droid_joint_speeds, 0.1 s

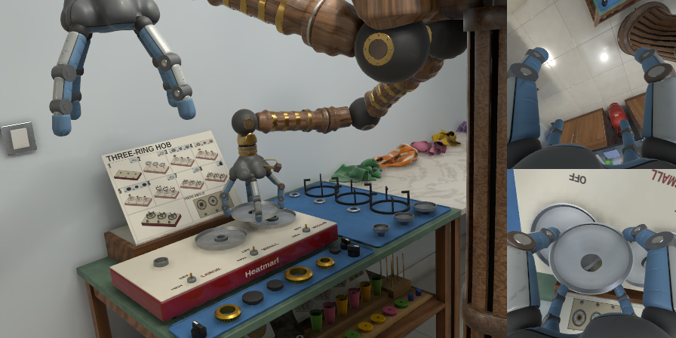R joints 44 57 -87 99 58 -98 14, 663 -166 127, -1 -1 -100, 78 63 -1, 152, tips 0 -87 179, 86 -1 179, 0 84 179, -85 -1 179. L joints -6 112 72 116 -118 -96 -25, 359 625 581, 0 0 -100, 0 -100 0, 195, tips 0 110 179, 110 0 179, 0 -110 179, -110 0 179. Torso joints 445. Base. Camera -171 1145 661, 51 -82 -25, -86 -51 -10

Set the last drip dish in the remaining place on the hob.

[-0.56, 0.04, 0.17, -0.34, 0.01, 0.04, 0.18, 0.30, 0.000, 0.000, 0.000, 0.000, 0.000, 0.000, 0.000, 0.000, 0.000, 0.000, 0.000, 0.000, 0.00, 0.01, -0.01, 0.00, -0.01, 0.00, 0.00, 0.00, 0.000, 0.000, 0.000, 0.000, 0.000, 0.000, 0.000, 0.000, 0.000, 0.000, 0.000, 0.000, -0.003, 0.000, 0.000, 0.00]
